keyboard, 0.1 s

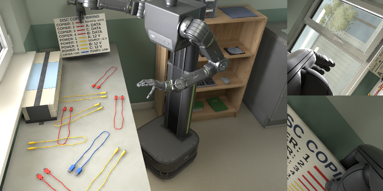R -449 717 1777, 13 93 -35, -30 37 88, 0, tips 13 33 104, 17 43 105, 4 41 105, -10 40 102, -22 40 91. L 5 848 1126, -81 49 -33, 54 84 -7, 81, tips 13 10 103, 18 -89 104, 3 -90 105, -11 -90 102, -24 -88 86. Base. Camera 1783, 0 62 79, 100 -1 0

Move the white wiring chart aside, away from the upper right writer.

R> f7
